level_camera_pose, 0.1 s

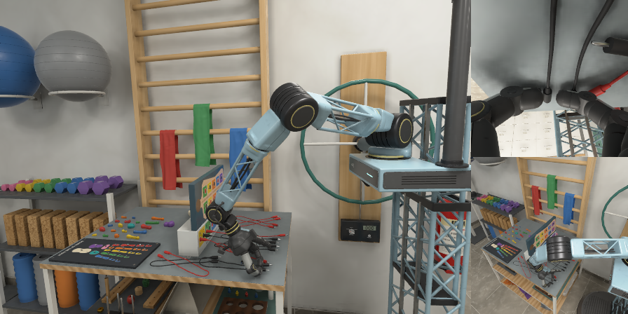R 74 586 1044, 53 85 -2, 19 -10 98, 15, tips 0 -20 158, 30 124 158, 0 18 160, -30 125 157. Camera 1394, -1 15 99, 100 4 0
R518647511553585498519490598015t500500500i500500500m500500500r500500500

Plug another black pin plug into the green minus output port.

R519647511553585498519490598016t500500502i500501499m500498500
